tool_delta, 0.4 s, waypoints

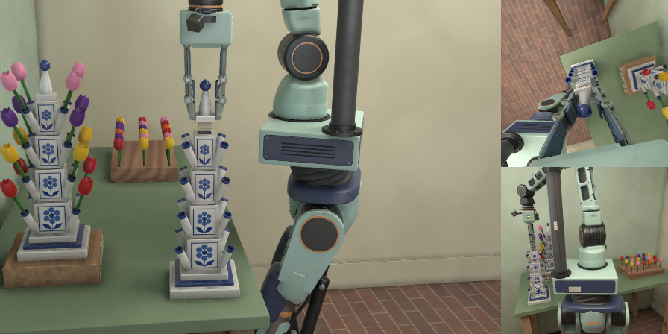R -80 269 1269, 0 100 0, -99 0 -11, 37. Base. Camera 643, 1 29 96, 100 -3 0

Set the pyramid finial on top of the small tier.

R499500510500501499491
